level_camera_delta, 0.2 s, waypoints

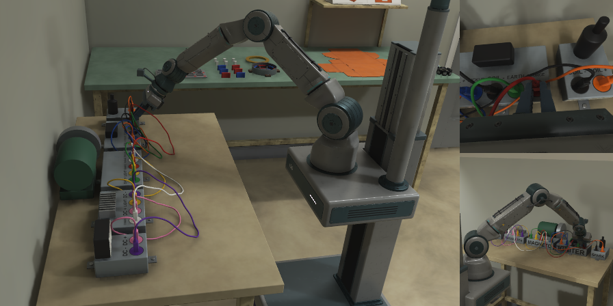R -308 704 1547, -63 76 -13, -20 0 98, 11. Base. Camera 1580, 2 48 88, 100 -5 0

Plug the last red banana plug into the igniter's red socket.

R500498500500500500489 B500500500
